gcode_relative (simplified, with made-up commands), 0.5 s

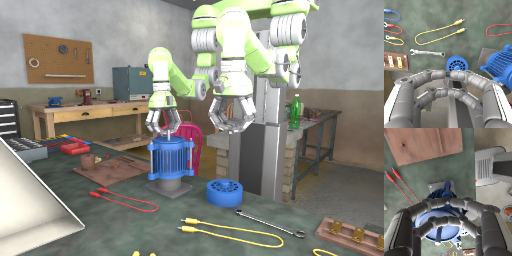R 494 -52 172, 1 8 -100, -99 16 0, 6, tips 19 -11 131, 18 11 131, -18 5 130, -18 -6 130. L 522 239 230, -9 -1 -100, 12 -99 0, 6, tips 19 11 131, 18 -12 131, -18 -6 131, -18 6 130. Base. Camera 1076 572 356, -75 -64 -18, -65 76 1

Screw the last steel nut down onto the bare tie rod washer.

T1 G91 G1 X12.3 Y-13.3 Z-0.2 A-0.1 B0.0 C-61.6 S0.0
T1 M100 (thumb) 0.0 3.2 -2.0
T1 M100 (index) 0.0 -3.8 -3.9
T1 M100 (middle) 0.0 -3.1 -3.7
T1 M100 (ring) 0.0 3.0 -3.7
T2 G91 G1 X0.0 Y0.0 Z0.0 A0.0 B0.0 C0.0 S0.0
